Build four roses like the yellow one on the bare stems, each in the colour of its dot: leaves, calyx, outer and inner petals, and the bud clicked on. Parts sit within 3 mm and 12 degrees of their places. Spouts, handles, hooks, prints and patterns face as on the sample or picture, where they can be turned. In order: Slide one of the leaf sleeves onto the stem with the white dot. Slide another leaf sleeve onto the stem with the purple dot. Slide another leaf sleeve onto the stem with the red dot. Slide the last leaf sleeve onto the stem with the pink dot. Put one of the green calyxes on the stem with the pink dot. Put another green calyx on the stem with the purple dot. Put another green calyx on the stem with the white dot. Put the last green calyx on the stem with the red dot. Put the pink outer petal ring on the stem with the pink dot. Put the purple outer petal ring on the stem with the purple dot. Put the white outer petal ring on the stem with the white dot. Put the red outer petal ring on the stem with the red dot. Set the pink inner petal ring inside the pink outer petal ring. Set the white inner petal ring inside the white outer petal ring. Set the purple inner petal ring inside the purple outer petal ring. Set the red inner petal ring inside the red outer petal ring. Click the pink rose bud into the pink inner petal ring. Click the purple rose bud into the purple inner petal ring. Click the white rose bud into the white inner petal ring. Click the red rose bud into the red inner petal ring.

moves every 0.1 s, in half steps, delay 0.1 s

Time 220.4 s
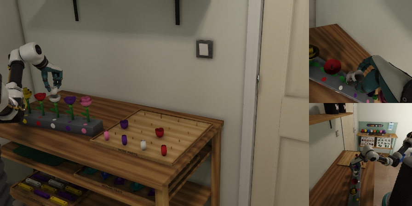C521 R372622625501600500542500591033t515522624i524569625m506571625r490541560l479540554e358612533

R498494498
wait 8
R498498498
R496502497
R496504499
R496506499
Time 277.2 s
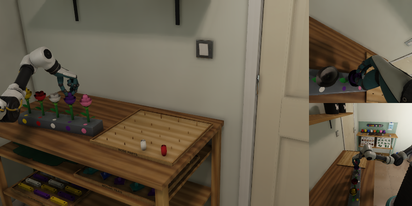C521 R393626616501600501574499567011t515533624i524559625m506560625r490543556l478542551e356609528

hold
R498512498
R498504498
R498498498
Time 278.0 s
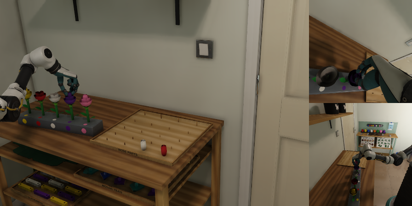C521 R393626616500600500574500567011t516533624i524559625m506560625r489543556l478542551e356608528

R498492498
Rt500515496
R498490498
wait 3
R498496498
hold
hold
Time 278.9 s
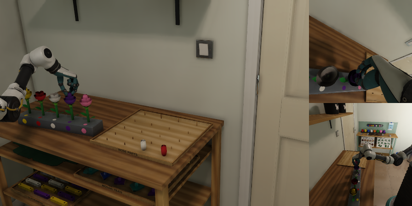C521 R393626616500600500574500568011t515533625i524559625m506560625r489543556l478542551e356609528

hold
R498496498
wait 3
Rt500511497i499495499m500496499
R498494498t500503499i500499499m500499499
R498492500t500499500i500501500m500501500
Rt500497500i500503500m500503500
Rt500495500i500506500m500506500
Rt500491499i500510500m500510500r500498504l500500503
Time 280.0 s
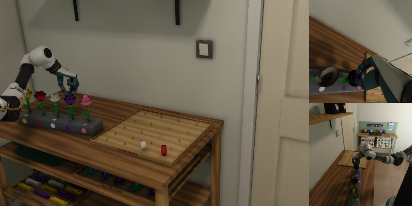C521 R393625616500600500574500567015t515530625i524560625m506561625r489543556l478542551e356608528

Rr500499504l500499504
Rt500496499r501497504l501497504
Ri499502500m501501500r500499505l501498504
Rt500501500r500499505l500500503
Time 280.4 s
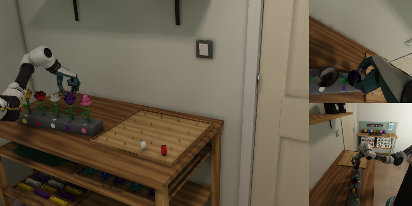C521 R393625616500600500574500567033t515522624i524569625m506570625r490541560l478540555e356608528

R496492497r500501503l500500503
R498480498r500500502
R501464496
R508450489r500500501l501500501
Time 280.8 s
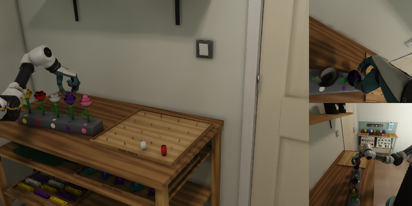C521 R393624616500600500574500568032t515523624i523570625m507570625r490540565l478539558e356608528

R519450481500496500500
R542466464500492500500
R563486450500486500500
R581498436500480500500
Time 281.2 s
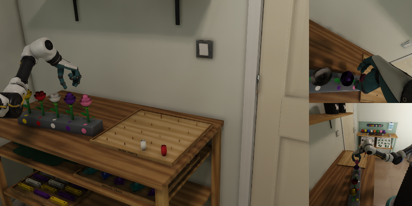C521 R399616611500600500571500570032t515523624i523570625m507570625r490540566l479539559e362609527

R590502432500476500500
R593502428500472500500
R593506428500470500500
R591514430500468500500
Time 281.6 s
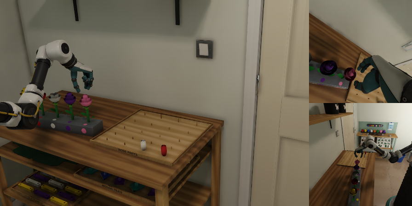C521 R416617600500600500560500580032t515523624i523570625m507570625r490540566l479539559e376615520

R591526430500466500500
R586536431500466500500
R584542433500464500500
R584544433500464500500
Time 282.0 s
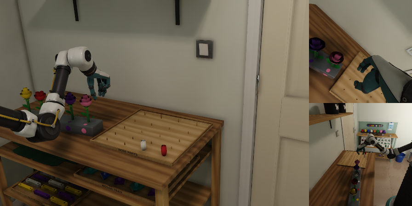C521 R434622586500600500540500592032t515523624i523570625m507570625r490540566l479539559e399619504

R584542433500464500500
R586544433502466502500
R584544435502468502500
R586546435502470500500
